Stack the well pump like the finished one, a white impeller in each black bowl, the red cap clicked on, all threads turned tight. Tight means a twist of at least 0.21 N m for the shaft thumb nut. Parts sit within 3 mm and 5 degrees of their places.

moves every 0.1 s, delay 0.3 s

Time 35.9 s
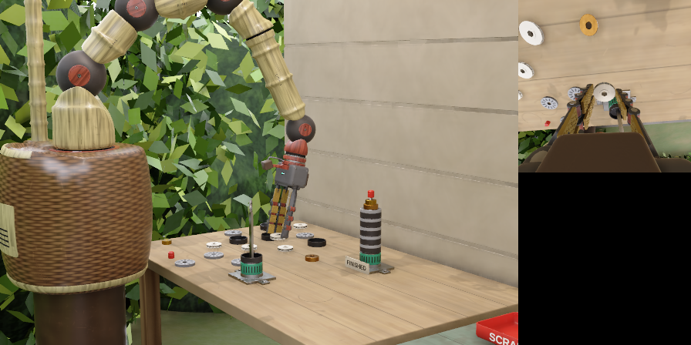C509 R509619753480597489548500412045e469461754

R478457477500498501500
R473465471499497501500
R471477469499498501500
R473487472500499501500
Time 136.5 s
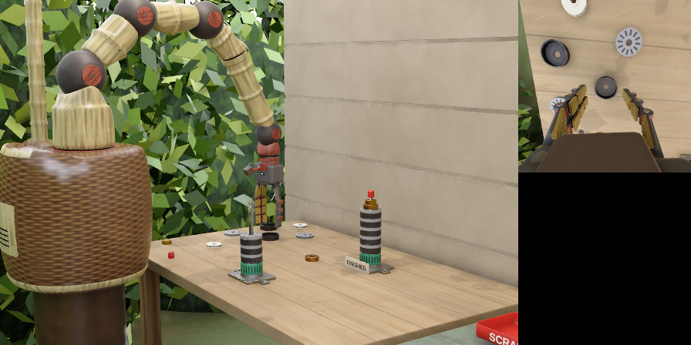C509 R503634840500600500563500422074e455478802

hold
hold
hold
R500498498
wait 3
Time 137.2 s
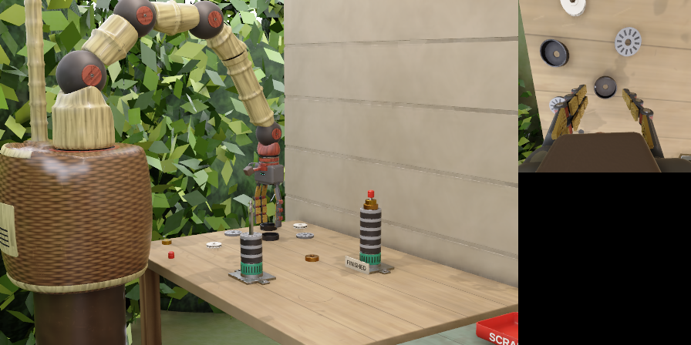C509 R503634839500600500563500422074e455478802

R500504498500502500500
R500511497500505500500
R500516497500506500500
R500517498500506500500
R500513499
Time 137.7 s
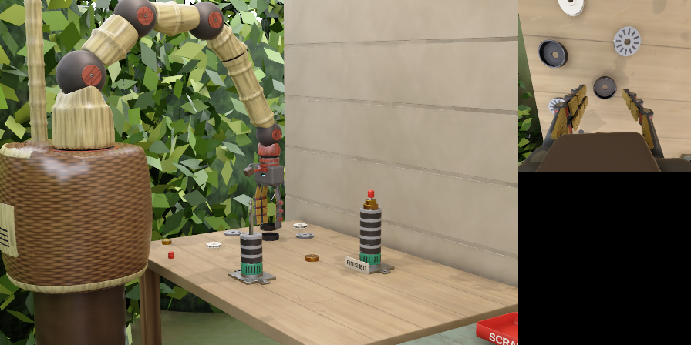C509 R503635839500600500561500421074e455479802

R500507499
hold
R499499498
R499498498501500500480
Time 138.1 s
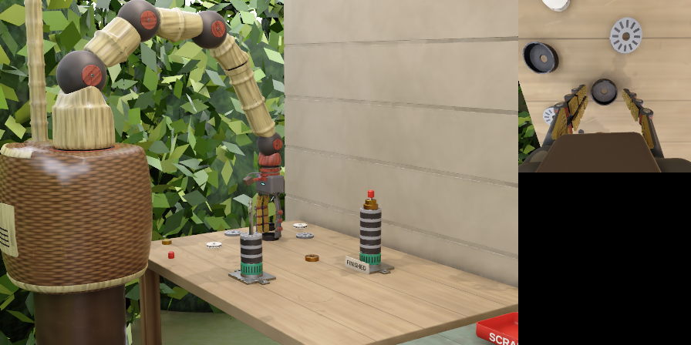C509 R504642839500600500556500417074e457485803

hold
R500498499
hold
hold
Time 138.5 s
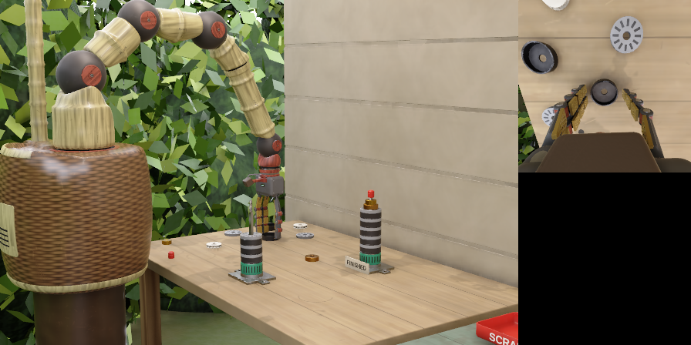C509 R503643839500600500556500417074e457485803

hold
hold
R500498498500500500496
hold
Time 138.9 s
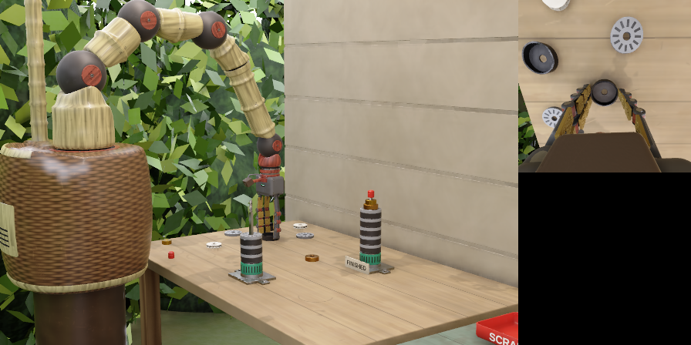C509 R504643839500600500556500417057e457485803

hold
hold
R499490497
R499481493
R498470481
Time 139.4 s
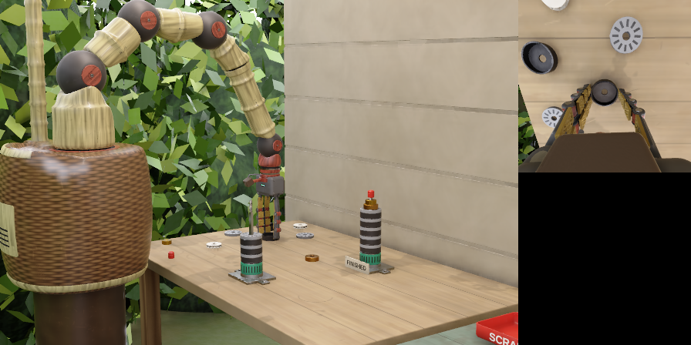C509 R504643839500600500556500417056e457485803

R495465467
R494465457
R494468453
R494472450
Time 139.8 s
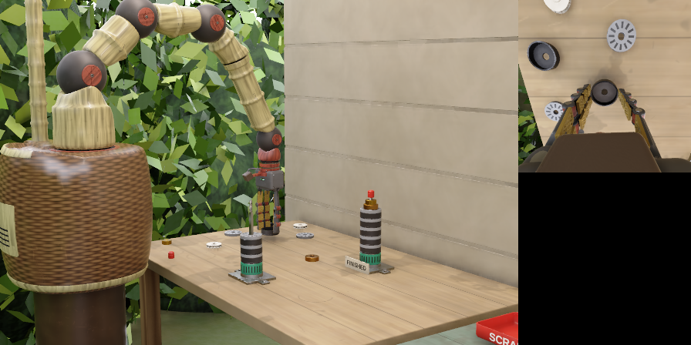C509 R503636835500600500556500417056e456478800

R494473450
R494475450
R494474449
R493474449
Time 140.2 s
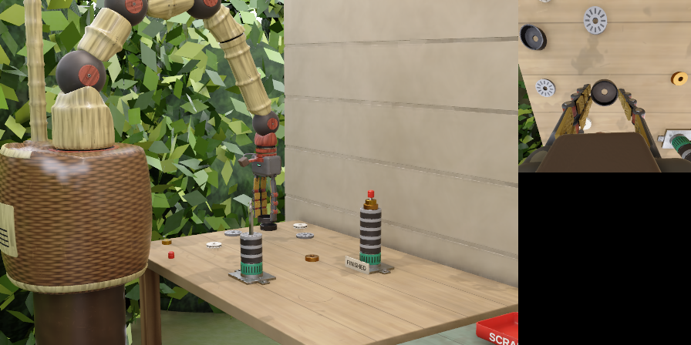C509 R501622816501600501556501417056e454463787

R493474449
R493474449
R494474449
R494474450
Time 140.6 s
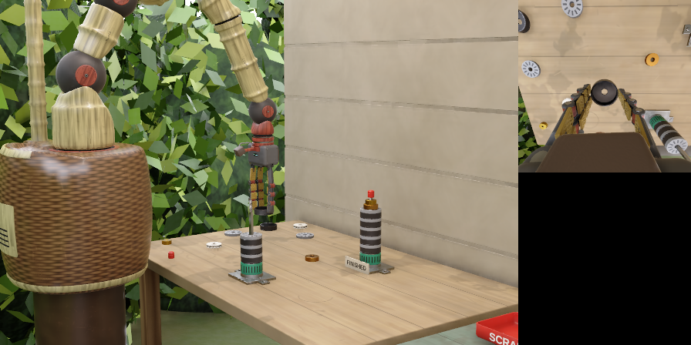C509 R498612795500600501556501417056e450451773

R494474450
R494474449
R493475449
R493477449
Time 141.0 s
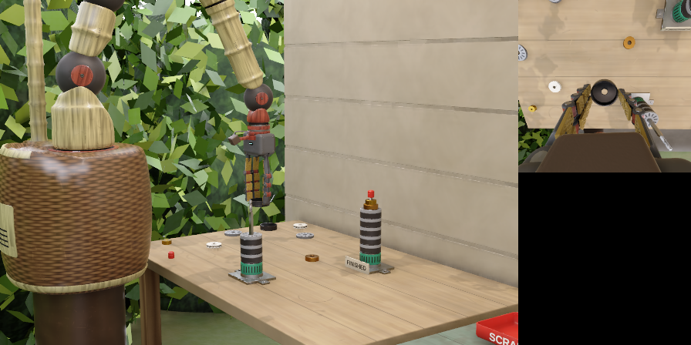C509 R495601773500600501556501417056e445440759

R493480449
R494484451
R495489457
R496494469
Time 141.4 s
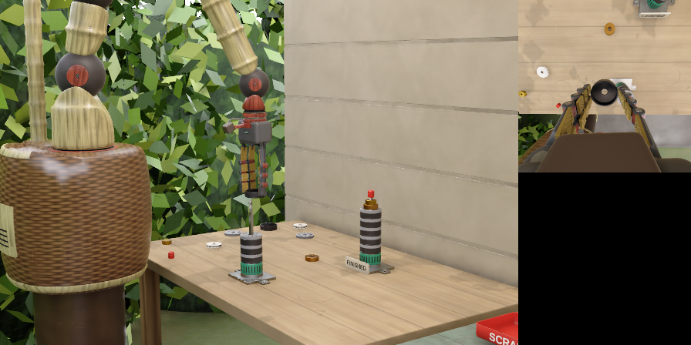C509 R492591751501600501556501417056e437432746

R497497481
R498498491
hold
hold
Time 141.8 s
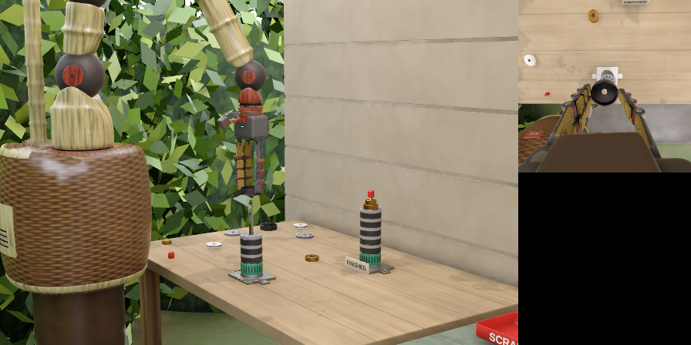C509 R490586733500600501556501417056e433429737

hold
hold
hold
R499498501
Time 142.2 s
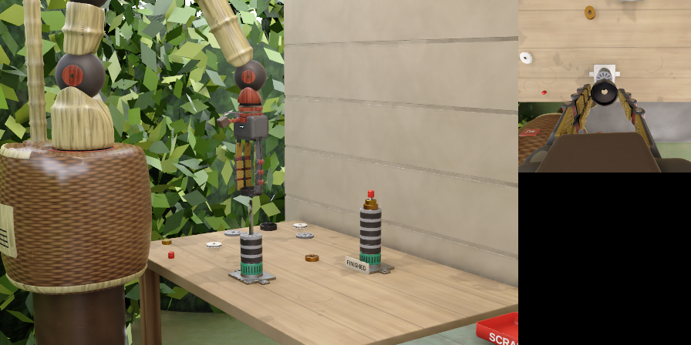C509 R490586731500600500556500417056e433429736

R498499502
hold
hold
hold
R498502500
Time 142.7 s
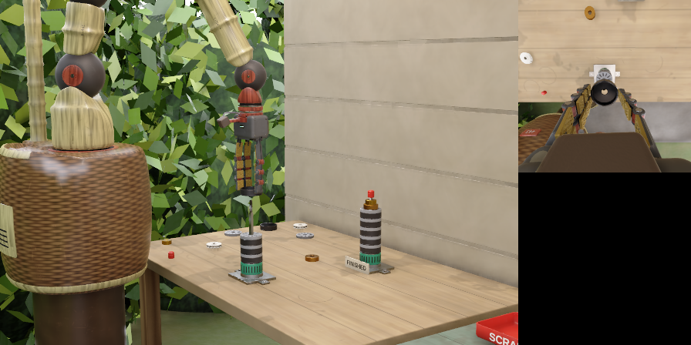C509 R490586731500600500556500417056e433429737

R498507500
R498512500
R499514501
R498517501
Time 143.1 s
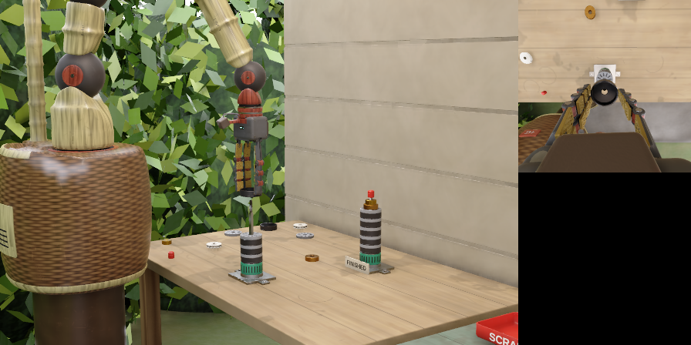C509 R489588731500600500556500417056e433430737

R498518500
R498516500
R499513500
R498517500
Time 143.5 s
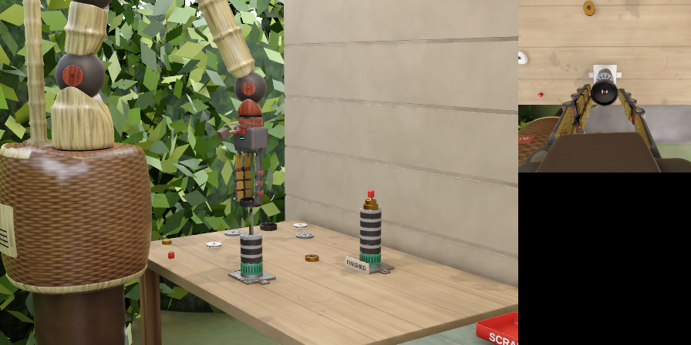C509 R489595732500600500556500417056e438434736

R498522500
R499525500
R498523501e520518499
R498517501
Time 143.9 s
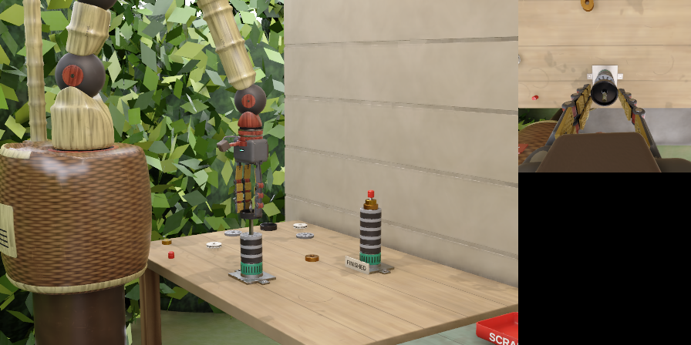C509 R489603731500600500556500417056e443439736

R499509500500500499511
R498504500
hold
hold
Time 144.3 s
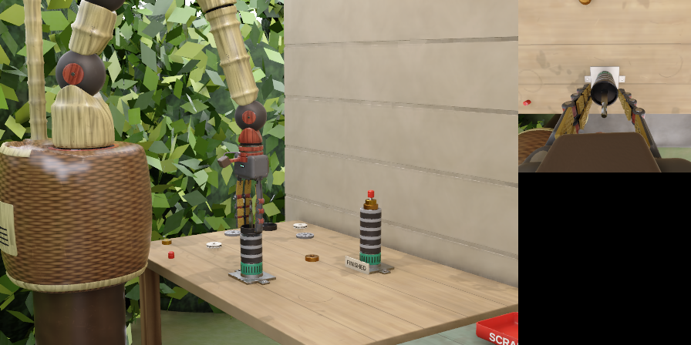C509 R490612731500600500556500417056e450445735

hold
hold
hold
hold
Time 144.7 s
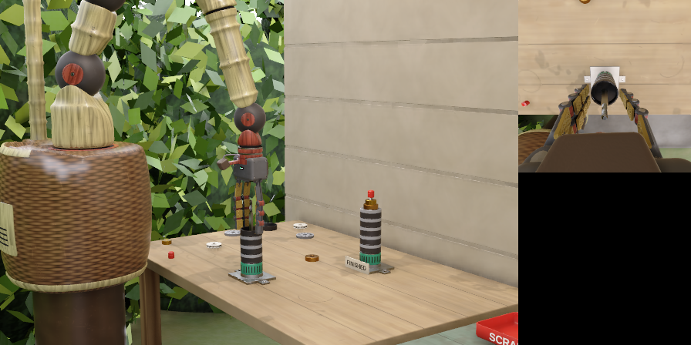C509 R489613731500600500556500417067e451447735

R498490500
R498480500
R499466500
R498455501
R496451507
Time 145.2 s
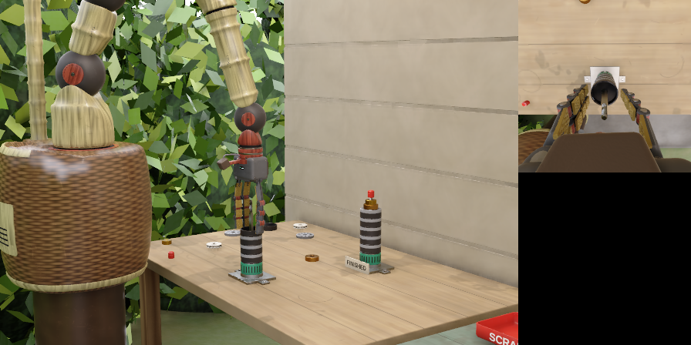C509 R489612731500600500556500417067e450446735

R494455514
R490468526
R486482537
R482497546
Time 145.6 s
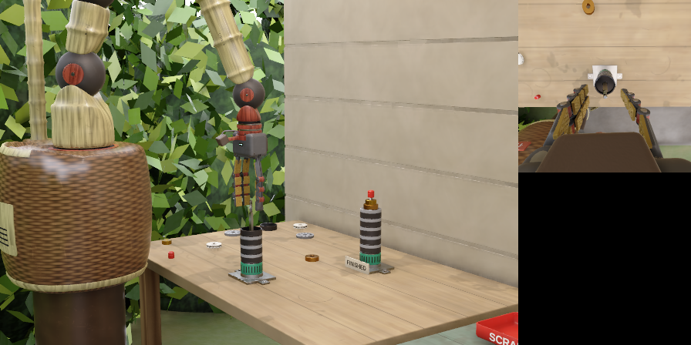C509 R489595732501600500556500417067e439434737

R482508549
R481516548
R481520546501500500496
R481522545501500500500
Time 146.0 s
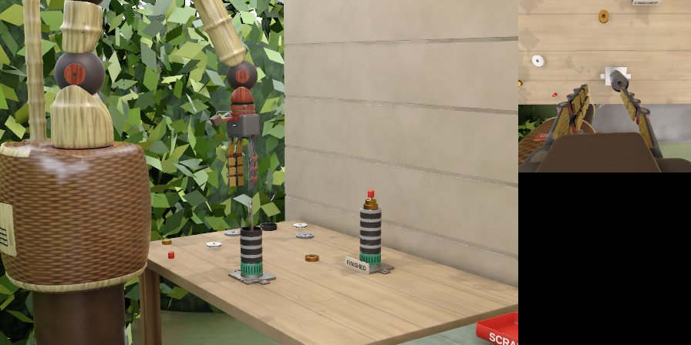C509 R484587747501600500556499417067e431427744

R481525544
R483526544
R483527543
R483527543
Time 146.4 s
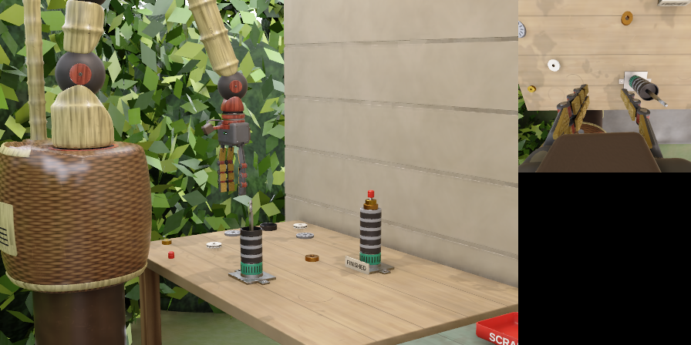C509 R477595767500600499556499417067e433431756

R482527543
R482527543
R483528543
R484530541
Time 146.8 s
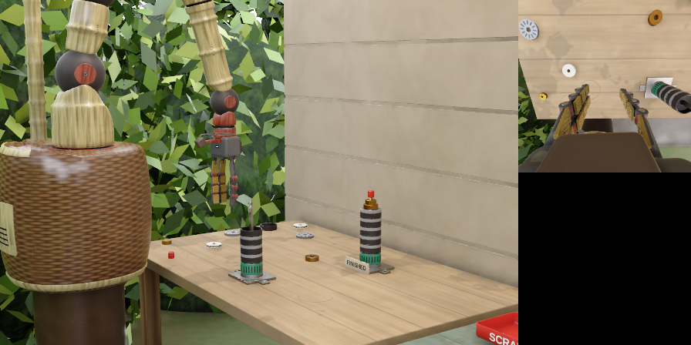C509 R470607786500600499556499417063e437440770

R484532538
R487532531
R490531523
R495524512
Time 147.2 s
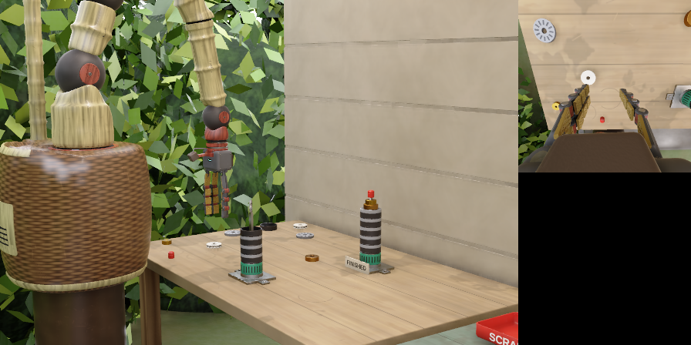C509 R464619805500600499556499417063e438450786

R498516504
R499507499
hold
hold
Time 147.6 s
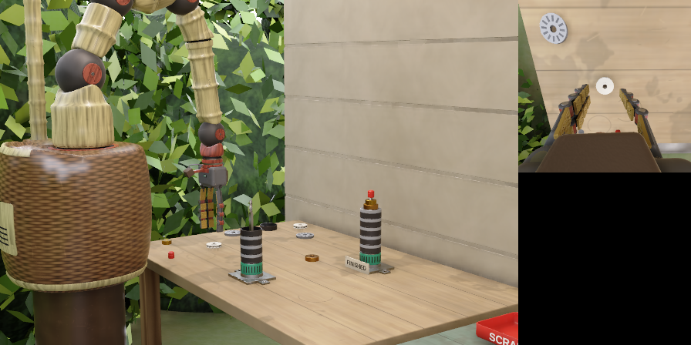C509 R460632816500600499556499417063e439462797

hold
hold
hold
hold
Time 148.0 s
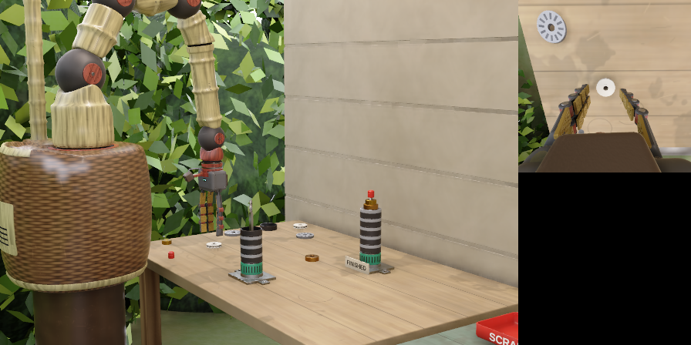C509 R459634816500600500556500417063e440464798

hold
R501498498
hold
hold
hold
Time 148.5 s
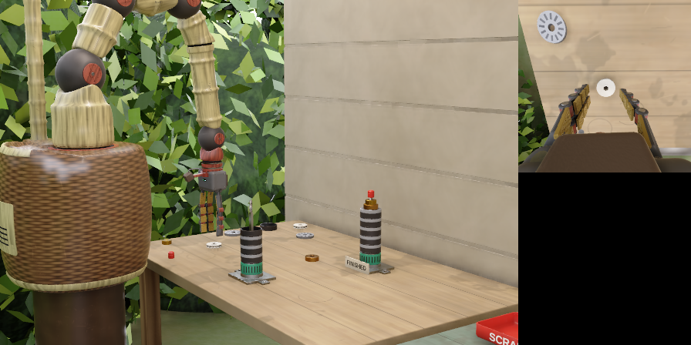C509 R459634816500600500556500417063e440464798

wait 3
R500505498500504500500
R500511497500509500500
R499516497500512500500
R499517498500512500500
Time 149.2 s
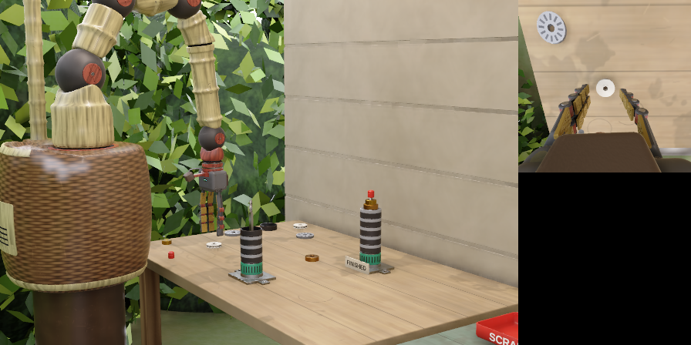C509 R460634816500600500555500417063e440464798

R500513499500507500500
R500507499
hold
R499499498
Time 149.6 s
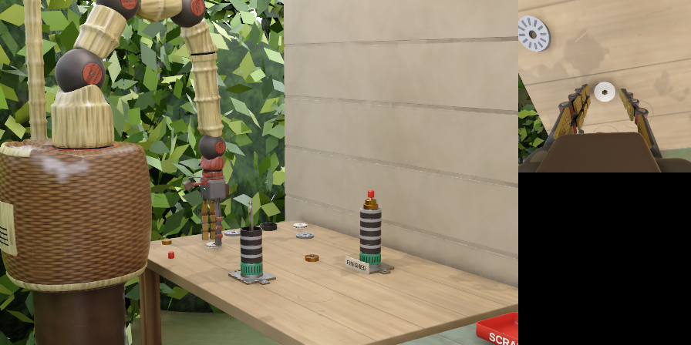C509 R460642815500600500541500409063e443470800

hold
R500499499500500500479
R500499499
hold
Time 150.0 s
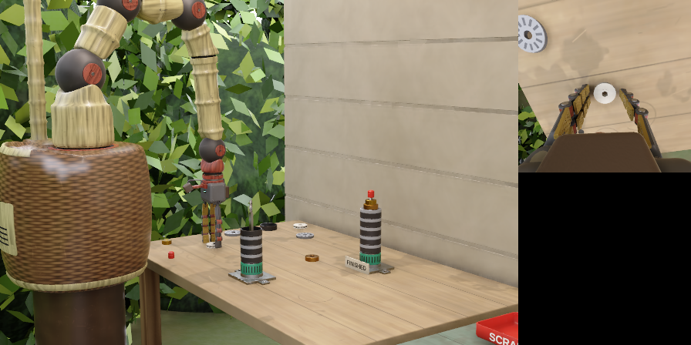C509 R460643815500600500541500409063e443472800

hold
hold
hold
hold
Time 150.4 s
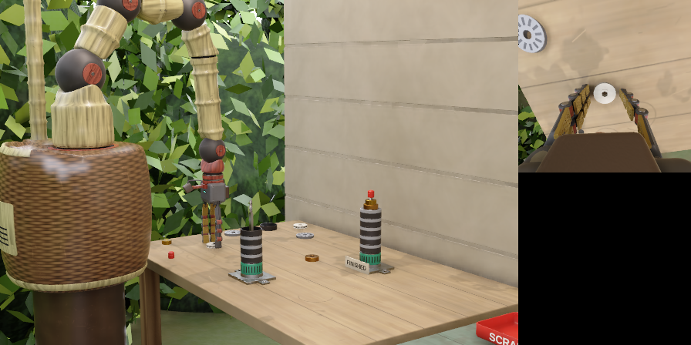C509 R460643815500600500541500409062e443472800

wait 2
R500498499500500500497
R500498499500500500497
R500498499501500500497
R500498499501500500497
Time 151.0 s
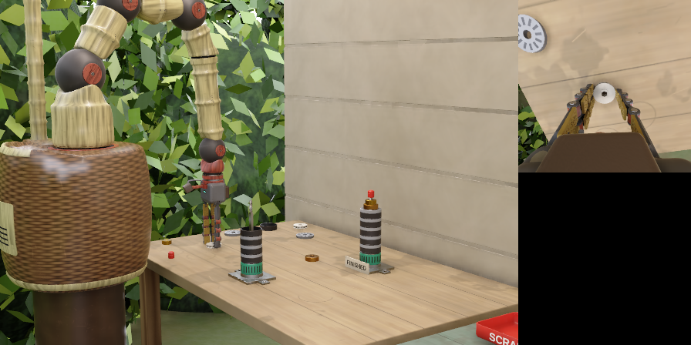C509 R460643815500600500541500409045e443472800

R499499498500500500497
R499499498500500500497
hold
R500498499
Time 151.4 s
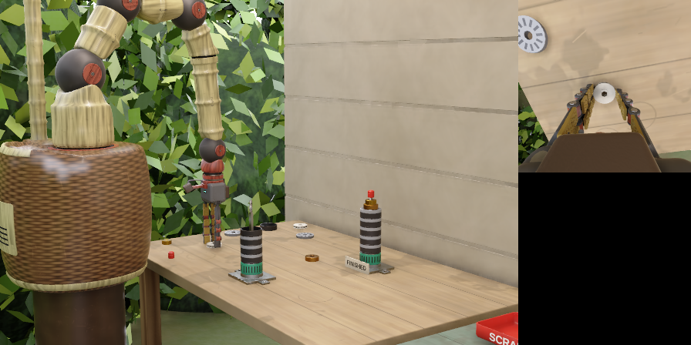C509 R460643815500600500540500409045e444472800

hold
hold
R500491497
R501482494
R505471485
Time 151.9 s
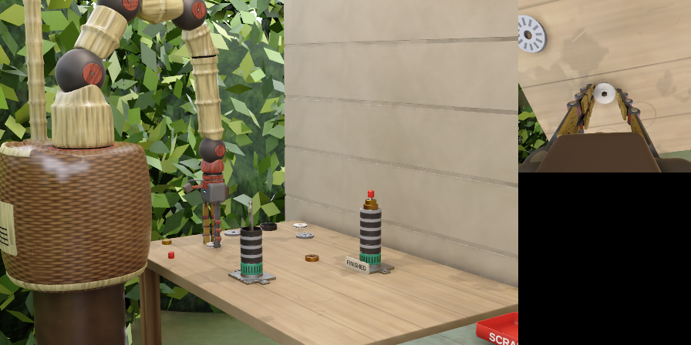C509 R460643815500600500540500409045e444472800

R509464474500499500500
R513462465500498500500
R514465459500497500500
R514469457
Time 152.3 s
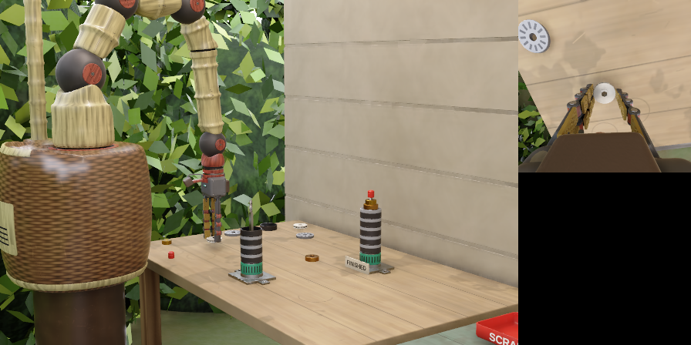C509 R461637812500600500541500409045e443465796

R515470457499498500500
R515471456499497500500
R515471456499497500500
R516471456499498500500
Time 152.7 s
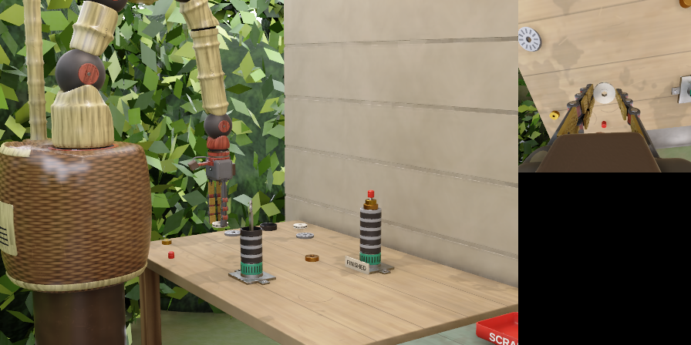C509 R467622796501600501543501410045e442452781

R516470455499498501500
R515470455499497501500
R516470456499497500500
R515472456499498500500
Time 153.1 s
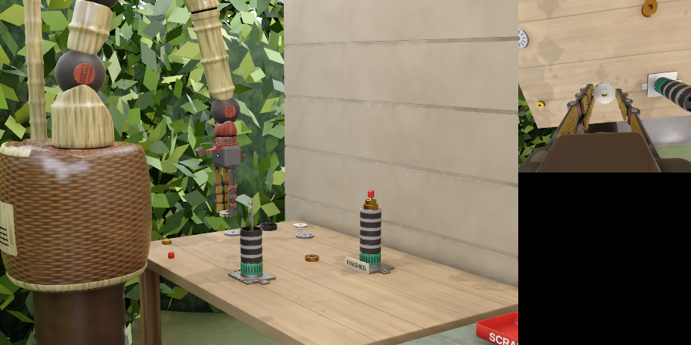C509 R473610778501600501547501412045e441442765

R516472456499498500500
R516474454499498500500
R517477454499497500500
R516483457
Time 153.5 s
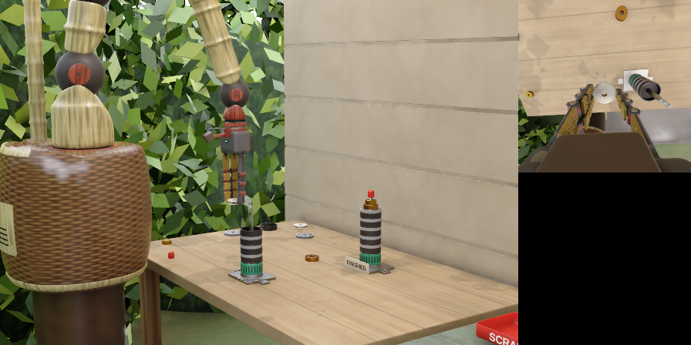C509 R480598759500600501550501413045e437433751

R514488462
R509494472498499500500
R505497483
R502499493
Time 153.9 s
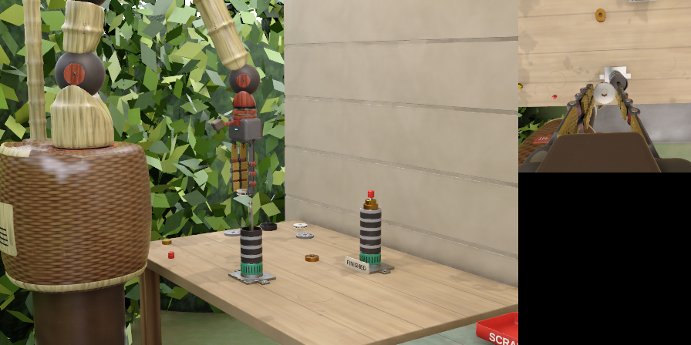C509 R487588740500600502553501415045e434429740

hold
R498498500
hold
hold
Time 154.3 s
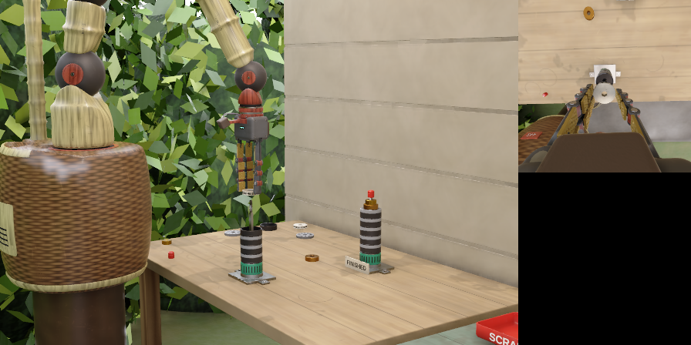C509 R490587731500600500554501416045e434429736

R499499500
R499499501
R498499502
hold
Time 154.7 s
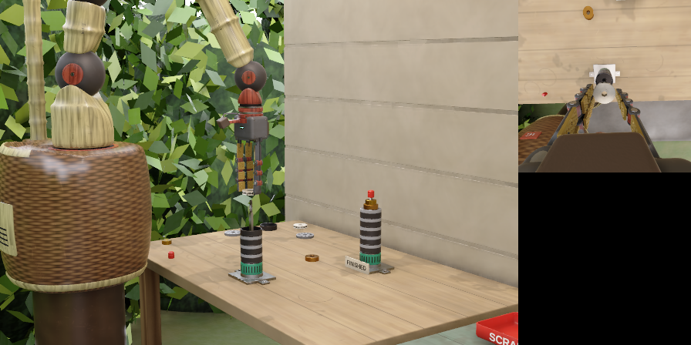C509 R490587731500600500554500416045e434429737

hold
hold
R498503500
R498508500
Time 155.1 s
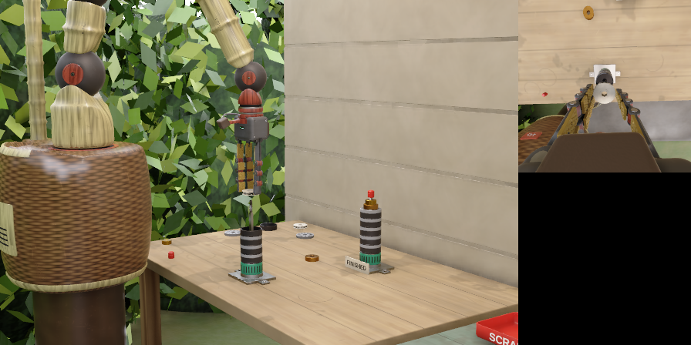C509 R490587732500600500554500416045e434429737

R498511500
R499512500
R498515500
R498517500
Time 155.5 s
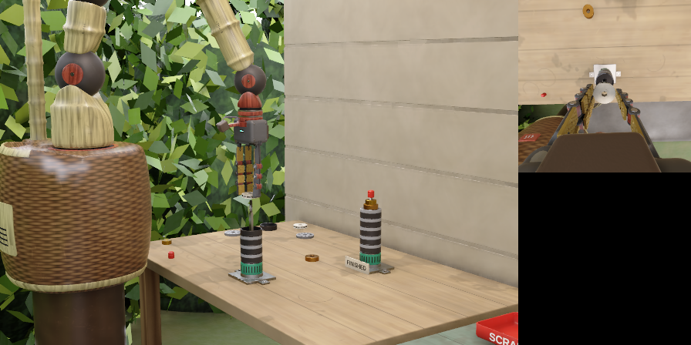C509 R490590732500600500554500416045e436430737

R498515500
R498513500
R498514500
R499517501
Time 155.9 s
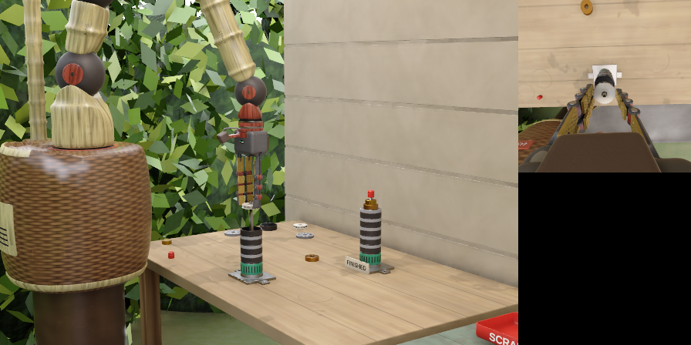C509 R490597731500600500554500416045e440435736

R499520501
R499520500
R498515500
R498508500500500499511
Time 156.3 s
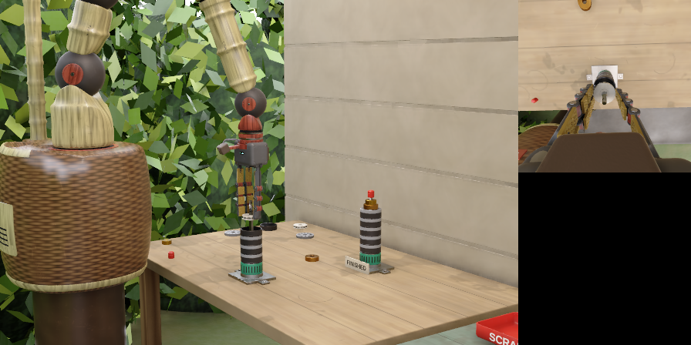C509 R490605732500600500554500416045e445440736

R498502500
hold
hold
hold
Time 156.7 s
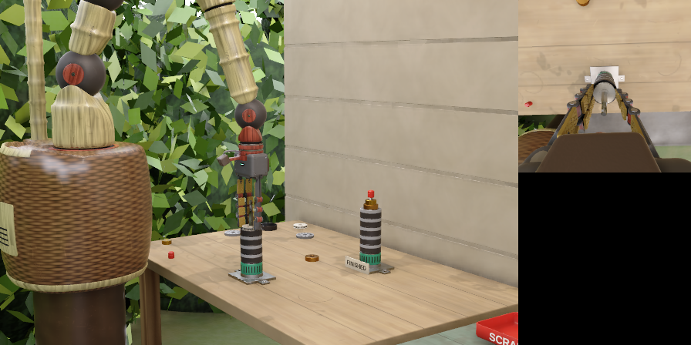C509 R490611731500600500554500416045e449445735

hold
hold
hold
hold
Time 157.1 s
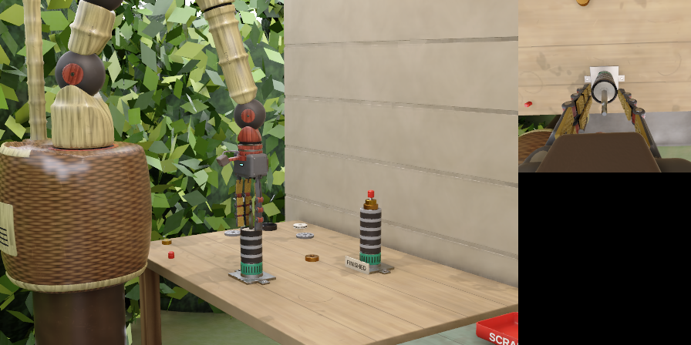C509 R490611731500600500554500416056e450445735

hold
R498498501
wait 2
R498498500
hold
R499497500
R499490500
R499481500
R499466501
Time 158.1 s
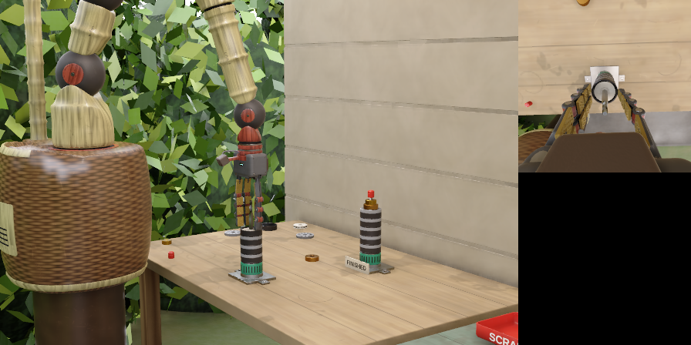C509 R489611732500600500554500416056e449445735

R499455503
R501457509
R504468517
R510486530
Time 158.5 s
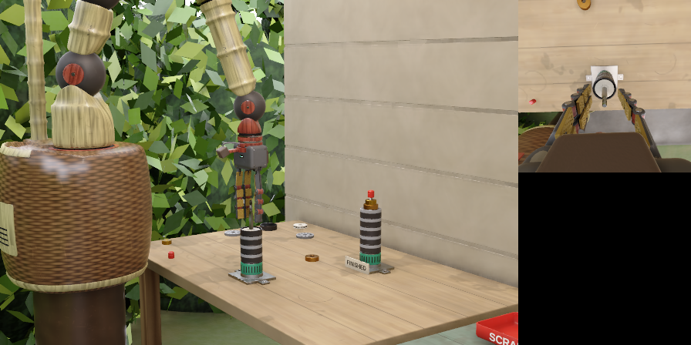C509 R490603732501600500554500416056e444439736

R515500541
R516511547
R516514548
R515516548501500500500
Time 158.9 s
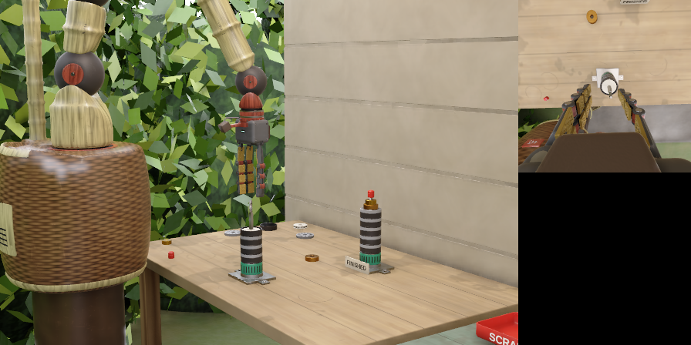C509 R492590739501600500554499416056e437431740

R515515548
R515516549
R516516549501500499518
R516516549
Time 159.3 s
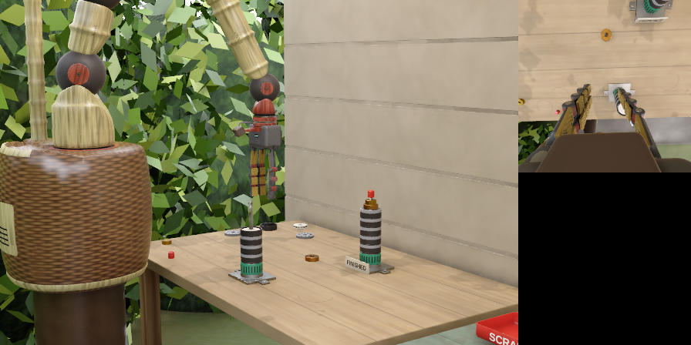C509 R500596759500600499553500415056e445438752

R516516549
R516516548
R516516548
R516516548
